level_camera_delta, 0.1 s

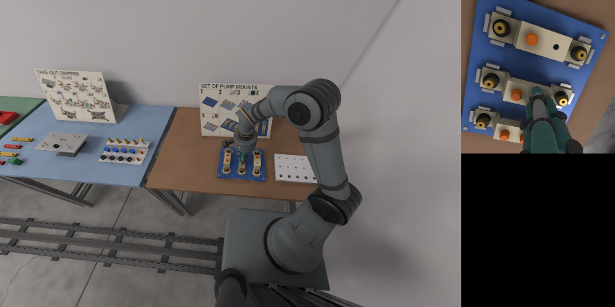R 61 674 414, 0 100 0, 82 0 -58, 14. Base. Head 5 56. Camera 1587, 0 83 56, 100 0 0

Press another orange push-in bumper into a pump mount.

R500501500500500500486 B500500500
